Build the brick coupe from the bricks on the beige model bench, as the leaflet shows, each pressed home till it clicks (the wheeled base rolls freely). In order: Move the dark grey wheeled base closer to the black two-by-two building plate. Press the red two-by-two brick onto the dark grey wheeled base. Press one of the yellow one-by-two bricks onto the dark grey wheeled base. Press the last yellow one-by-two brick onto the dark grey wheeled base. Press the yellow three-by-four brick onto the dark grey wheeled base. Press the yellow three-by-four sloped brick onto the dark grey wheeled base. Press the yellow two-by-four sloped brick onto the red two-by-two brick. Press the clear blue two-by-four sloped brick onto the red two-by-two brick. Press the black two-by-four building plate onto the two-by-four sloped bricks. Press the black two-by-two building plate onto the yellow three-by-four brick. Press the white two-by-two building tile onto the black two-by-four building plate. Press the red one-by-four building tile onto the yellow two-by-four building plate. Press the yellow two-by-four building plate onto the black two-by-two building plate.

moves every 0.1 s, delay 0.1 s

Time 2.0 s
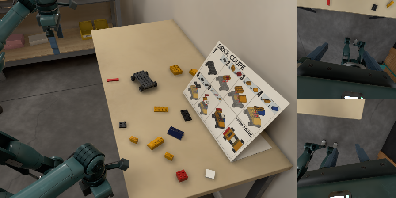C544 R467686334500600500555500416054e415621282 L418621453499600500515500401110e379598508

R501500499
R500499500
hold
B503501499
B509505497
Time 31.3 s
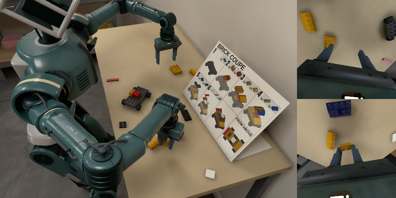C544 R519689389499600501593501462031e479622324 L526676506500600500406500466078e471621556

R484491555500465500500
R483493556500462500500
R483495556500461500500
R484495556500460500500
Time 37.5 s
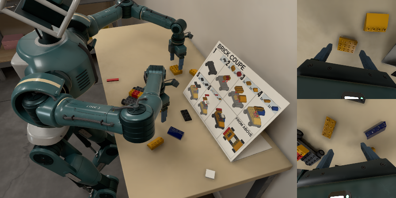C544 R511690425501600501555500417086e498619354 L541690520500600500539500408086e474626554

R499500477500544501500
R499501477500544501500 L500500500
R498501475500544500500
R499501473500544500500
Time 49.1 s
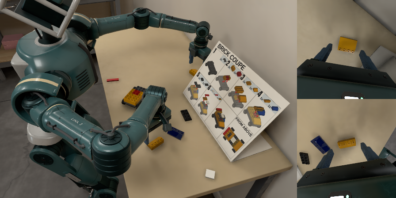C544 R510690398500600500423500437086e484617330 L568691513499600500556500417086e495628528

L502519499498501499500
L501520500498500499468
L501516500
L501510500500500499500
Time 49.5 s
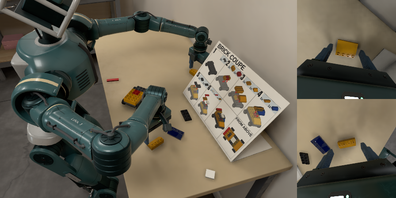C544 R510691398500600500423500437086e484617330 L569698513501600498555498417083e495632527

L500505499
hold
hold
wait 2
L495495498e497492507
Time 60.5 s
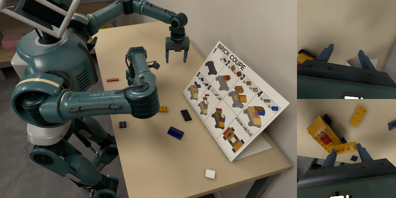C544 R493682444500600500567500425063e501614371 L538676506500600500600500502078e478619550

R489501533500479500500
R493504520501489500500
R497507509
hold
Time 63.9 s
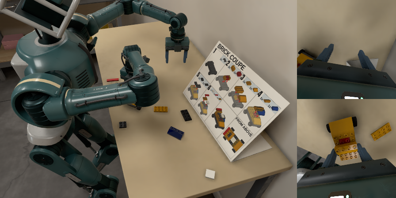C544 R487688459500600500589500454064e502618386 L538677506500600500600500502078e478619550

hold
hold
hold
R500490499
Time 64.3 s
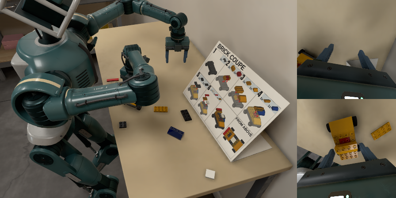C544 R487688458499600499589500455078e502618386 L538676506500600500600500502078e478619550

R503479496500500500508
R515477484501501500500
R527481469500502500500
R535491459500502500500
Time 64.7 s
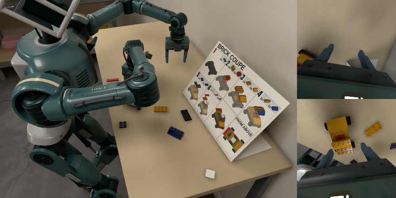C544 R491680454499600500589501454086e501615382 L538676506500600500600500502078e478619550

R539503456500502500500
R540509454500503500500
R541510454500503500500
R540511454500503499500
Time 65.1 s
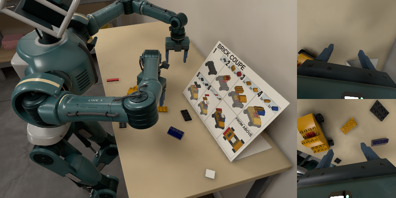C544 R509681435499600500587501450086e500616363 L538676506500600500600500502078e478619550

R539511455500503499500
R538512456499503499500
R535514460
R524515473500501500500
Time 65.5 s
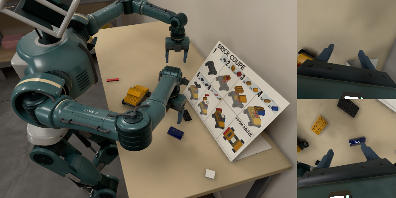C544 R524685418500600500585500447086e496620349 L538676506500600500600500502078e478619550

R514513485
R506508494
hold
hold
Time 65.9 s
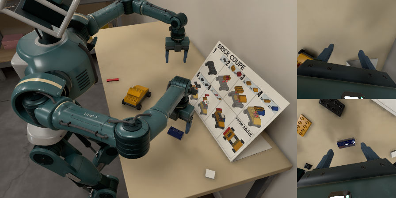C544 R531691410500600500584500446086e495623345 L538676506500600500600500502078e478619550

hold
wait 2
R500507500
R499514500
R499520499
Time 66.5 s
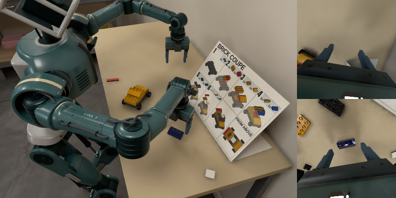C544 R531693410500600500584500446086e495623345 L538676506500600500600500502078e478619550

R500522499500500500468
R500518499e501505502
R500511500
R500505500
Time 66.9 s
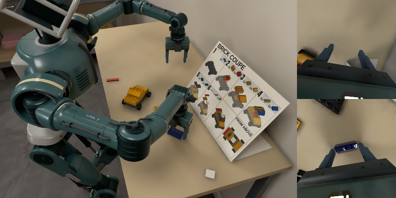C544 R531701409500600500584500446070e495627346 L538677506500600500600500502078e478619550

R500502500
hold
R500501500500500501500
hold
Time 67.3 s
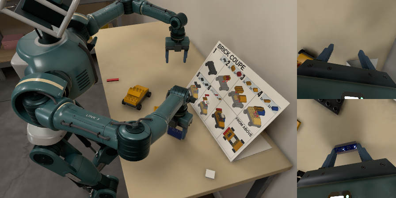C544 R531701409500600500584500446063e495627346 L538676506500600500600500502078e478619550

hold
R498495505500499500500
R495488512500495500500
R492484524500481500500
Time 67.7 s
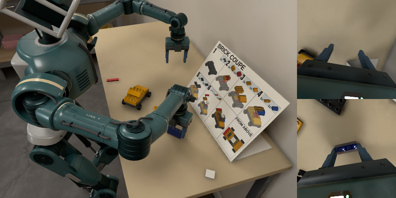C544 R531699411499600500585501447063e495627346 L538677506500600500600500502078e478619550

R488484533500467500500
R488486536500460500500
R488488534500457500500
R489490530500456500500
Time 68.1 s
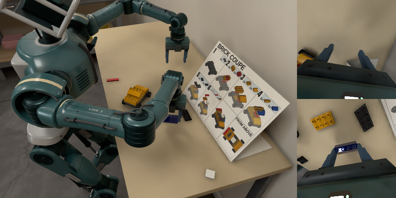C544 R526693425499600500600501495063e499624354 L538677506500600500600500502078e478619550

R490491528500456500500
R491492527500456500500
R491492527500456500500
R490492525500457500500
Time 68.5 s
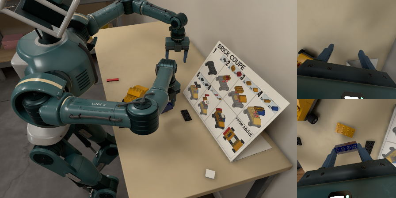C544 R521689437500600500581500558063e501623364 L538676506500600500600500502078e478619550

R489492525500456500500
R489493524500456500500
R488493524500456500500
R486492524500456500500e501495521
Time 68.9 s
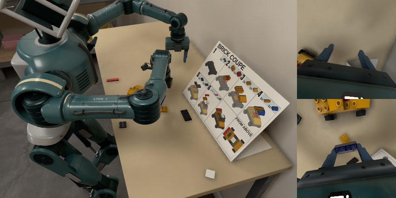C544 R516686448500600500527500596063e502623373 L538677506500600500600500502078e478619550

R484491523500456500500e500493520
R482491522500456500500
R478491522500456500500
R474491521500456500500
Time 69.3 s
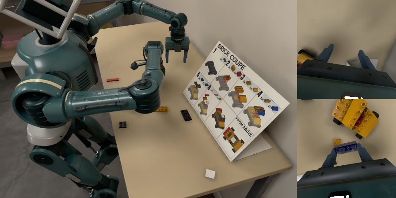C544 R508682457500600500461500592063e502621382 L538677506500600500600500502078e478619550

R470492518499457500500
R468494516499463500500
R471497514500472500500
R481503510500483500500
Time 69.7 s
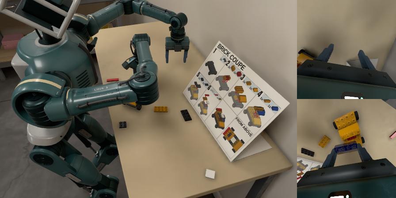C544 R495679465500600500416500555063e501620389 L538676506500600500600500502078e478619550

R491507505
hold
R500502500
hold
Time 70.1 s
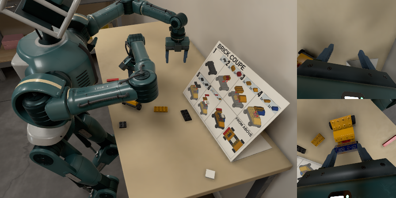C544 R491680467500600500411500546063e501621393 L538677506500600500600500502078e478619550

hold
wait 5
R499502499501499501500
R499505499
R500507499
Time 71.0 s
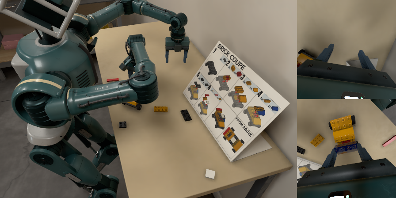C544 R491681467500600500411500546063e501621392 L538677506500600500600500502078e478619550

R499509499
R499508499
R500507499
R500506499
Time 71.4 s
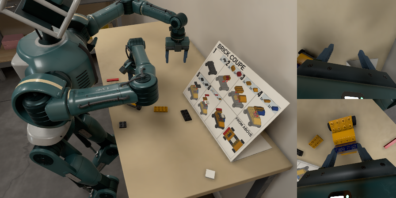C544 R491685466499600501411499546063e501623392 L538677506500600500600500502078e478619550

R499505499
R499505499
R499505499
R500504499
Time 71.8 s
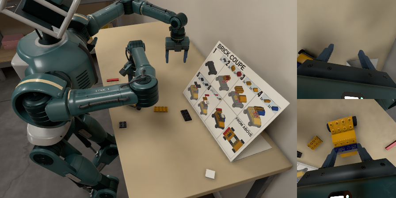C544 R491687466499600501411499546063e502624391 L538677506500600500600500502078e478619550

R500504499
R500506500
R500509500
R500511500
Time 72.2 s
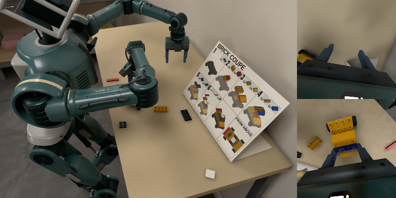C544 R491687466499600501411499546063e502624391 L538676506500600500600500502078e478619550

R500514499
R500514499
R500516499
hold
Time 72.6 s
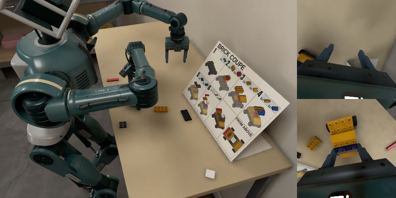C544 R491688466500600501411499546063e502625391 L538676506500600500600500502078e478619550

R500516499
hold
hold
hold
